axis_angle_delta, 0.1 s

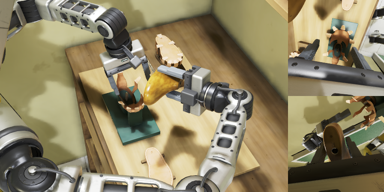R 468 -120 264, -27 95 -14, -15 -19 -97, 52. L 448 -17 186, 15 -17 -97, -91 36 -20, 85. Base. Camera -57 -660 1004, 44 52 -73, 76 -65 0

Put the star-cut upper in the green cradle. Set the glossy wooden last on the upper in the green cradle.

right position: 0.0 0.0 0.0; rotation: -0.38 0.92 -0.01 0.1; gripper: 4.2
left position: -0.5 -0.9 1.0; rotation: -0.70 -0.68 -0.23 14.2
